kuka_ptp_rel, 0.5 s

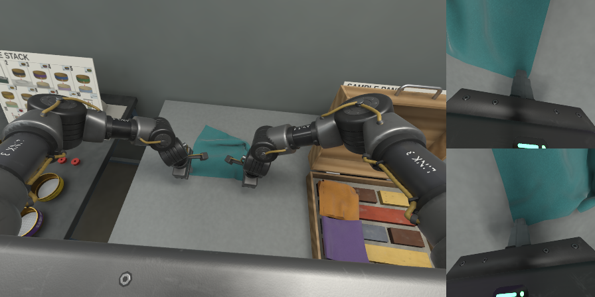R joints 70 6 -123 83 -46 -26 78, 478 -63 15, 21 7 -98, 98 -7 20, 0. L joints 66 24 -113 87 -44 -27 52, 495 166 15, 20 -9 -98, -98 6 -20, 0. Torso joints 935. Base. Head 4 57. Camera 118 4 778, 54 4 -84, 7 -100 0

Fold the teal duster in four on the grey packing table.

R: PTP_REL {A1 1.43, A2 -1.29, A3 1.80, A4 -3.61, A5 -4.76, A6 7.86, A7 -0.09}
R: GRIP(21.9)
L: PTP_REL {A1 1.86, A2 -2.17, A3 1.15, A4 -2.77, A5 -6.70, A6 5.37, A7 2.38}
L: GRIP(18.0)
